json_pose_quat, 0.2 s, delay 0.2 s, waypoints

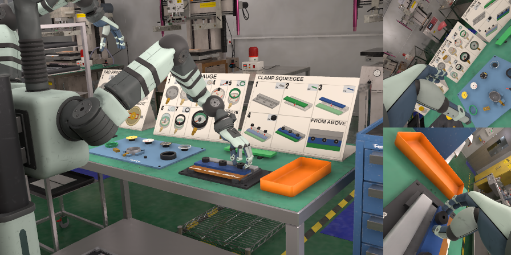R 485 -381 850, 0 0 -100, -15 -99 0, 34, tips 13 16 104, 20 62 105, 5 63 105, -8 34 55. L 442 124 1218, 0 0 -100, -100 0 0, 81, tips 13 10 103, 18 -89 104, 3 -89 105, -11 -90 102. Base. Camera -610 -1126 1298, 74 63 -24, 64 -77 -6
{"right": {"position": [0.485, -0.381, 0.850], "rotation": [0.001, -0.997, 0.078, -0.001], "gripper": 0.034, "thumb": [0.013, 0.016, 0.104], "index": [0.020, 0.062, 0.105], "middle": [0.005, 0.063, 0.105], "ring": [-0.008, 0.034, 0.055]}, "left": {"position": [0.442, 0.124, 1.218], "rotation": [0.000, 0.707, -0.707, -0.001], "gripper": 0.081, "thumb": [0.013, 0.010, 0.103], "index": [0.018, -0.089, 0.104], "middle": [0.003, -0.089, 0.105], "ring": [-0.011, -0.090, 0.102]}, "base": [0.000, 0.000, 0.000]}

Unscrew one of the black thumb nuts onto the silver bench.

{"right": {"position": [0.484, -0.383, 0.849], "rotation": [-0.001, -0.873, 0.487, -0.001], "gripper": 0.035}, "left": {"position": [0.442, 0.123, 1.218], "rotation": [0.000, 0.707, -0.707, 0.000]}}
